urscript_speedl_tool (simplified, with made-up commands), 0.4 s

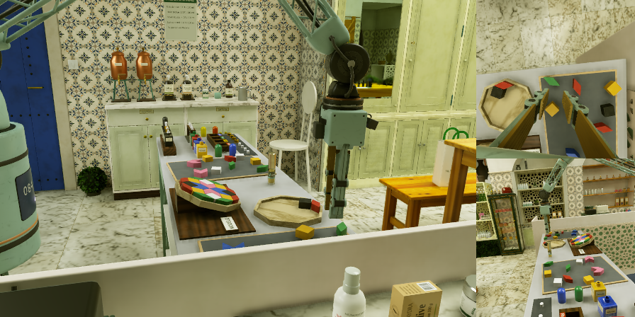R 238 360 864, 0 100 1, 0 1 -100, 39. Camera 1204, 0 27 96, 100 -1 0

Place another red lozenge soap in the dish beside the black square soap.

speedl(in_tool([0.023, 0.141, 0.027, -0.01, 0.00, -0.19]), a=5)
rq_move(199)
